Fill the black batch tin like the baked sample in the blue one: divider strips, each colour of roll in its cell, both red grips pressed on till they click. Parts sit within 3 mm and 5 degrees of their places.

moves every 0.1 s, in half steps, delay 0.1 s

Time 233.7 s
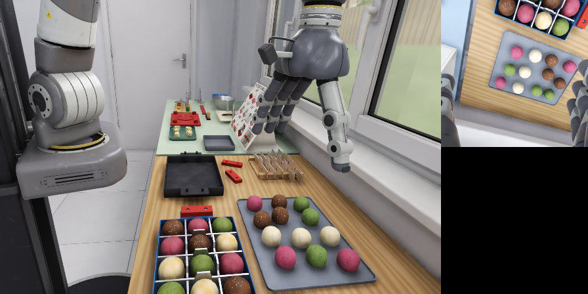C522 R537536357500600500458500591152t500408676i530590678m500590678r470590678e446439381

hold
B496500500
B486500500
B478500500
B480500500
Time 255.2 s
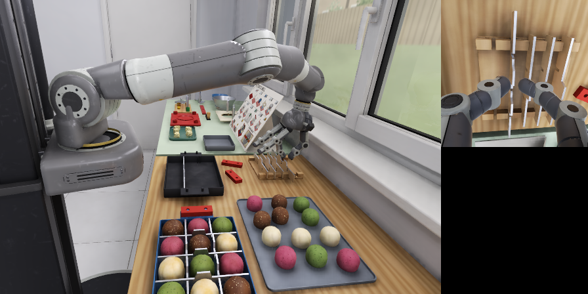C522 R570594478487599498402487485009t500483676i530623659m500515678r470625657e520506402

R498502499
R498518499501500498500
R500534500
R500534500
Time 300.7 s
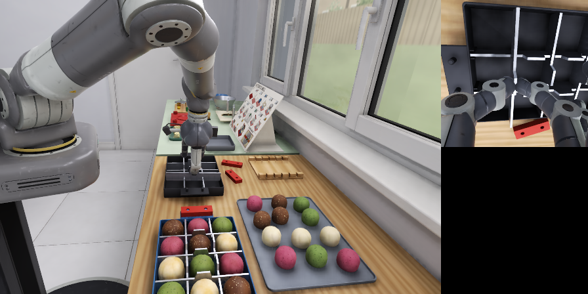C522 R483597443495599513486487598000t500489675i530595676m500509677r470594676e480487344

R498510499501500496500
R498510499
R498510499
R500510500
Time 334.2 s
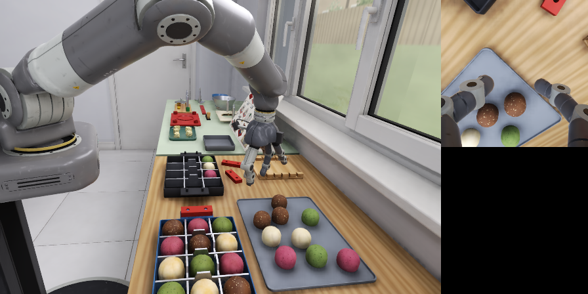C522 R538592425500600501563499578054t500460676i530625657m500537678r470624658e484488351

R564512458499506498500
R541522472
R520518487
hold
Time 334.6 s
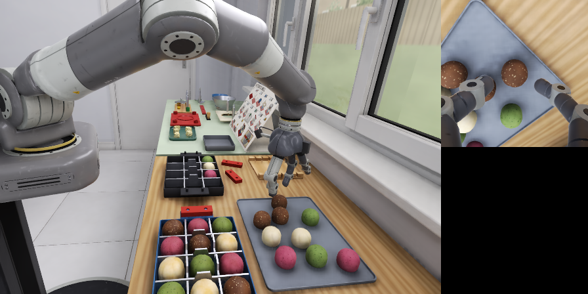C522 R550595418500600501565500576054t500460676i530625657m500537678r470624658e486492351

hold
hold
R500516500
R498532499
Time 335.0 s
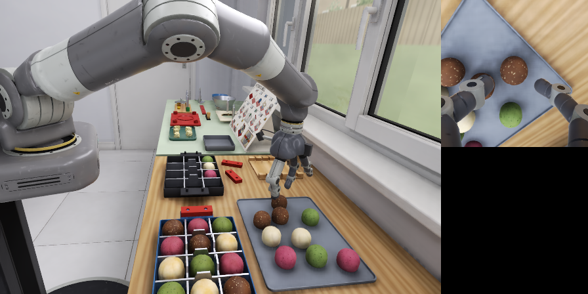C522 R551596417500600500565499576054t500460676i530625657m500537678r470624658e486492351

R498540501502502501500
R498534501
R499520502
hold
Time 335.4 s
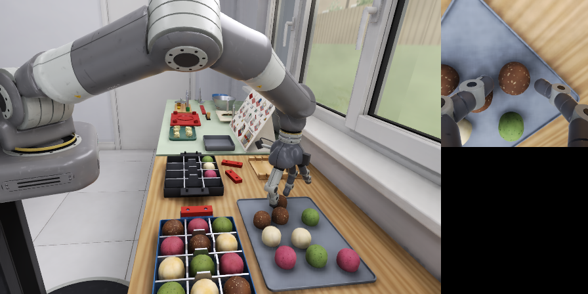C522 R551603417500600501566499575054t500460676i530625657m500537678r470624658e488496351

hold
Rt500504500m500495500
Rt500512500m500487500
hold
Rt500512500m500488500
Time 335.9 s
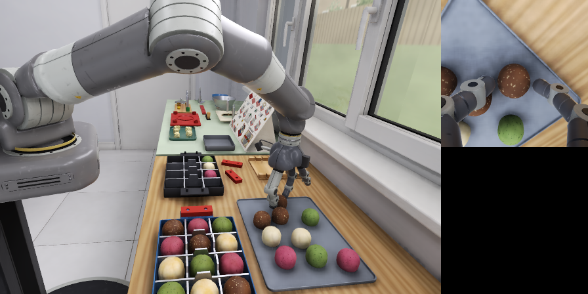C522 R551604417500600501566499575046t500464676i530625657m500533679r470624658e488496351

Rt500501500m500497499
Rt500501499i500495504m500494498r500499501
Ri500493506m500494497r500496503
Rt500502499i500493506r500495504
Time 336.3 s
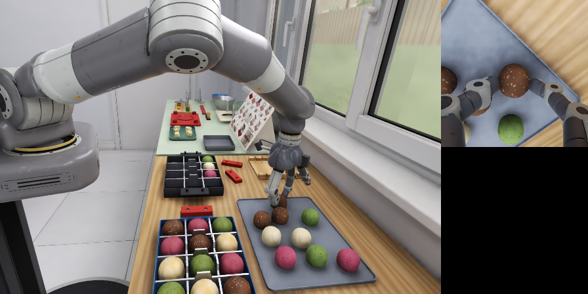C522 R551604417500600501566499575038t500468677i530624657m500529679r470623658e488496351

Rt500503499i500493505r500496504
Ri500493505m500496499r500494505
Ri500494504r500495504
R500496500i500496503r500498501
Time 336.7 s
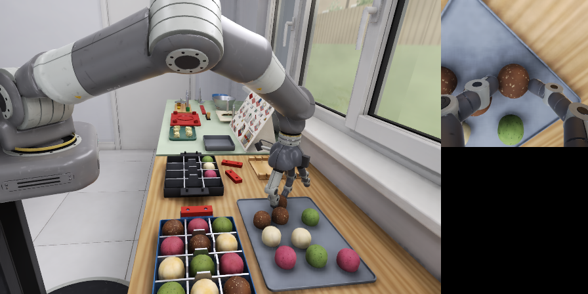C522 R551604417500600501566499575037t500467676i530615665m500528678r470619663e488496351

R500476500e495492496
R498454499e489480495
R496438501e484466497
R488434505e480460498
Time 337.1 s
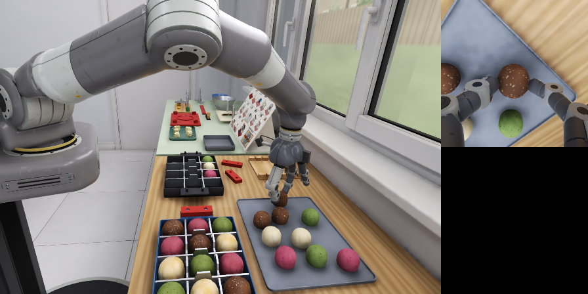C522 R551598417501600501566499575037t500467676i530611667m500528678r470611668e486492350

R460452516500498500500e477462493
R432472528500496500500e476466491
R413488533500496500500e478470489
R408496536500496500500e480474490
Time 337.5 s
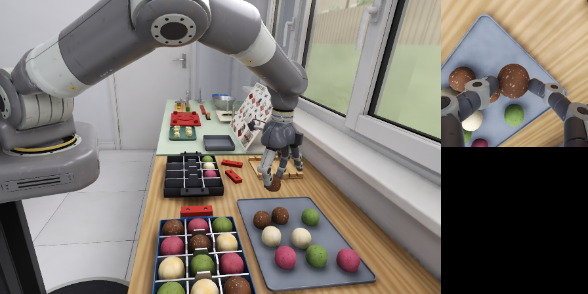C522 R542589421501600501565498576037t500467676i530611667m500528678r470611668e482486349

R408498536502496501500
R408500538502496501500
R406500537502496501500
R406500537502496501500e491486504
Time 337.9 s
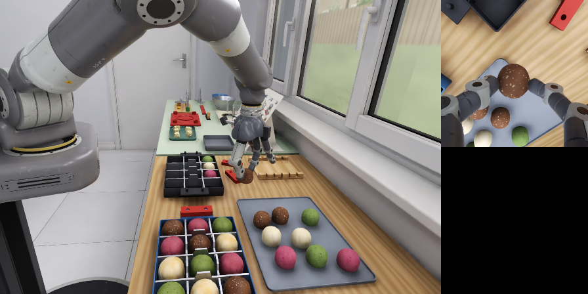C522 R522588429502600502563497578037t500467676i530611667m500528678r470611668e477480348

R409504534502496501500e494490505
R418510532502496501500e501494511
R443524523e511506513
R471534513499498502500
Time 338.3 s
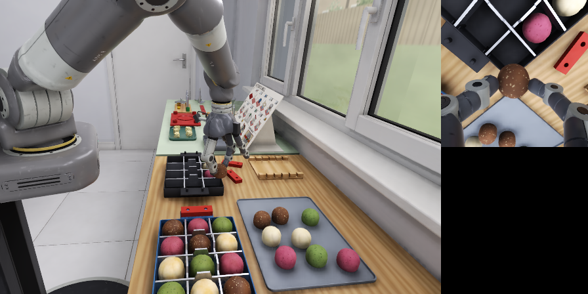C522 R502589436503600503560496580037t500467676i530611667m500528678r470611668e476476349

R491526504
hold
hold
hold
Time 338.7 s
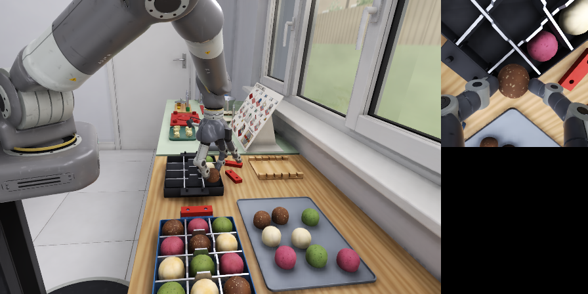C522 R498594438502600502560497580037t500467676i530611667m500528678r470611668e478478351

R501514502
R503528503502498501500
R503532503
R500528500
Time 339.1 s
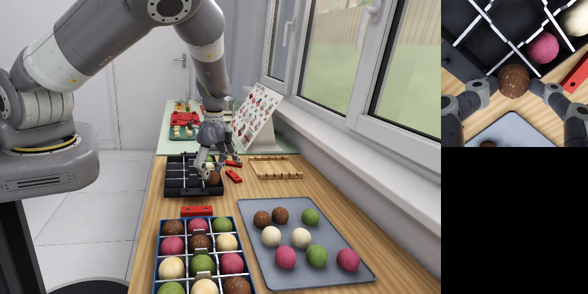C522 R499597438502600503559496581037t500467676i530611667m500528678r470611668e480480352

R498516499
hold
hold
Rt500502500m500496499r500505497
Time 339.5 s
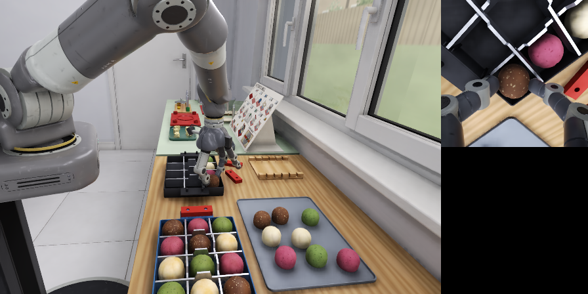C522 R499601438501600503559497581037t500468676i530611668m500528678r470611668e481482353

Rt500501500m500499500r500502499
Rt500499500m500501500r500499500
Rt500497500m500502500r500498502
Rr500497502
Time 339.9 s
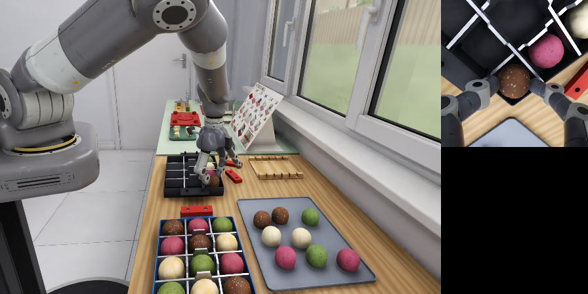C522 R499601438501600503559497581038t500468675i530611668m500530679r470612667e481482353

Rr500501500
hold
R500496500
R500492500t500497501r500499501
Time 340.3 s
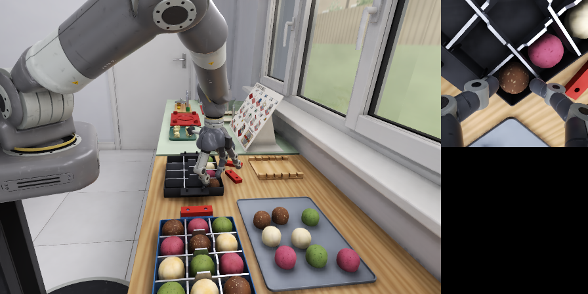C522 R499601438501600503559497581041t500467675i530611668m500531679r470612668e481482353

R500492500t500499501i500504497m500501500r500503498
Rt500501500i500509494r500508494
Ri500511492
Rt500501500i500509493r500506495
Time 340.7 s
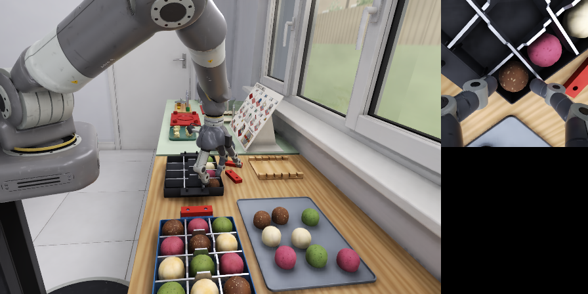C522 R499600438502600503559496581043t500465676i530617663m500531679r470616665e480481352

R501496498r500505495
R504476493500504500500i500503497r500505496e489492488
R511456482500508500500t500496500i500503497m500504499e477482479
R527464456500518500500t500494500m500506499r500507494e469482464
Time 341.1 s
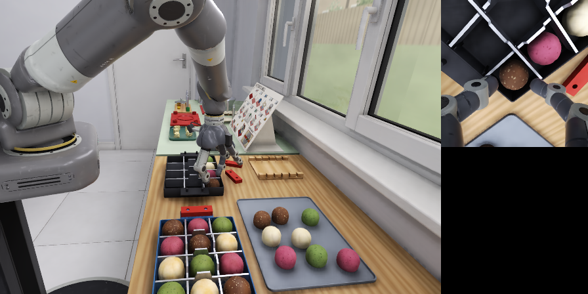C522 R499598438502600503560496580042t500466676i530622659m500532679r470618663e479480351

R543484429498530501500i500504496r500505496e468490453
R552496415499536502500e468496451
R552498413499536502500e470498454
R550500414498536501500r500501499e472500459
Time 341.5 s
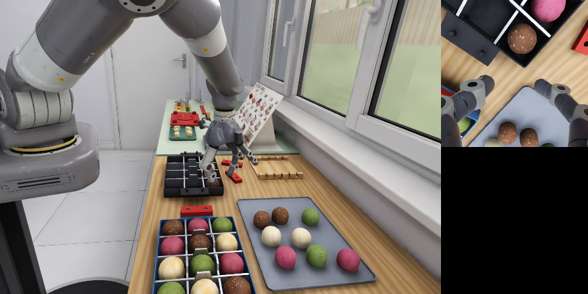C522 R508593424502600503575497567053t500461676i530622660m500537678r470624658e472477342

R552500415498536499500e473502465
R552500415498536499500e476502468
R552500415498536501500e479504471
R552500415499536502500e483506474
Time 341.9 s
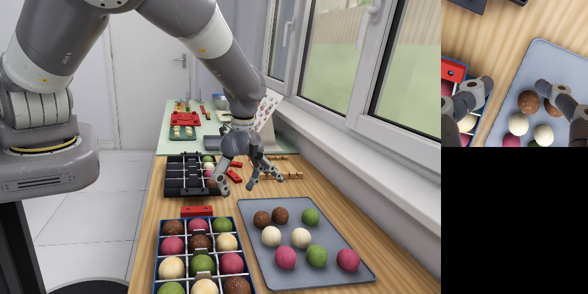C522 R519592405502600501590498544054t500460676i530622660m500537678r470625657e466478333

R552500415500536500500e484506477
R552500415498536499500e487508480
R552502415498536499500e492510483
R552500415498536499500e494512484
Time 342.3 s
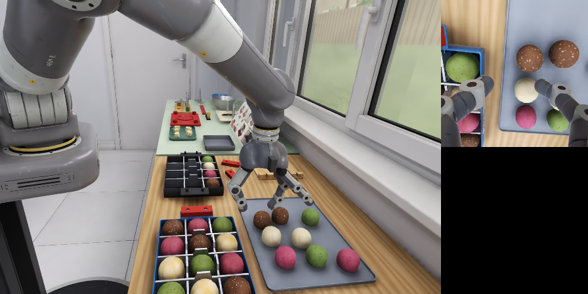C522 R530592386501600501599499517054t500460676i530622660m500537678r470625657e463480327

R549502418498534499500e499514487
R537514438500526500500
R524522461500516500500
R511516482498508499500
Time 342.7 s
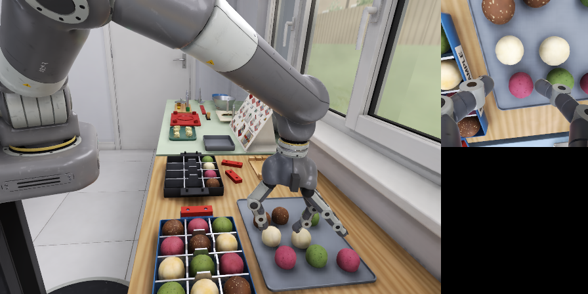C522 R540594370500600501600500492054t500460676i530622660m500537678r470625657e462483324

R504506495
hold
hold
R501500496500508500500
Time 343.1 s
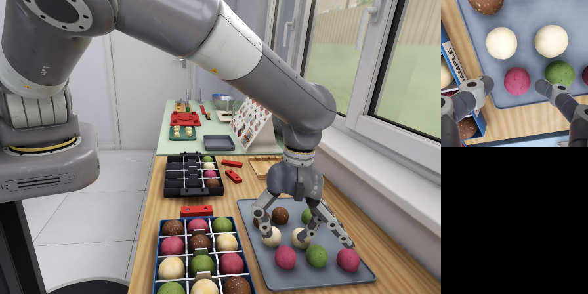C522 R542596367501600500599499489054t500460676i530622660m500537678r470625657e463484324

R503500490500516500500
R503500482500524500500
R504498480500528500500
R503498482500526500500e494504492
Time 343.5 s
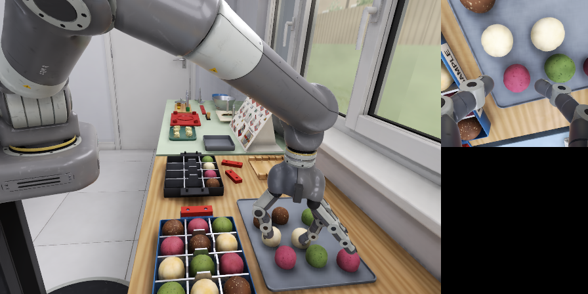C522 R542596365500600500597499477054t500460676i530622660m500537678r470625657e463484324

R501500488500518500500
R502502494500510500500
hold
hold
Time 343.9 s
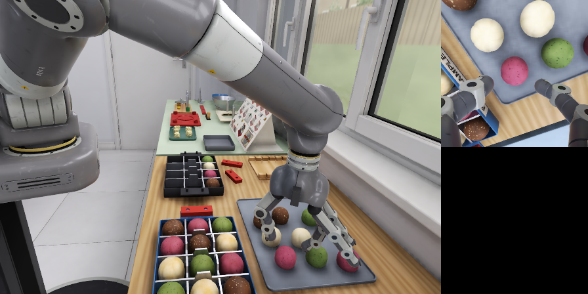C522 R543596362500600500593500463054t500460676i530622660m500537678r470625657e462485323

hold
R500516500
R500532500
R501538498501500498500
